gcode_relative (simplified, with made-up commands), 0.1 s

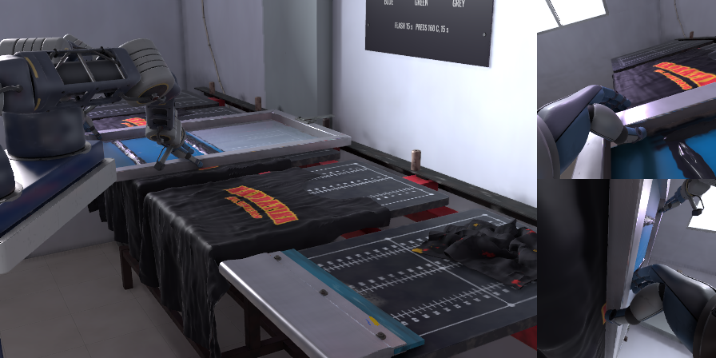R 353 620 921, 54 49 -68, -67 75 0, 53, tips 12 7 104, 17 72 105, 4 72 105, -10 73 102. L -31 908 926, 33 52 -79, 68 -71 -18, 44, tips 13 -12 105, 17 -69 105, 4 -69 105, -10 -73 102. Camera 780 -988 1379, -13 95 -30, 99 13 -3

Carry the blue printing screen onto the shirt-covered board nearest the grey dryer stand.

T1 G91 G1 X0.6 Y0.6 Z-1.5 A0.0 B0.0 C0.0 S53.1
T2 G91 G1 X-0.1 Y0.0 Z0.0 A0.0 B0.0 C0.0 S45.7
T2 M100 (thumb) 0.0 15.8 0.8
T2 M100 (index) 1.0 -8.6 -0.3
T2 M100 (middle) 0.0 -4.3 -0.3
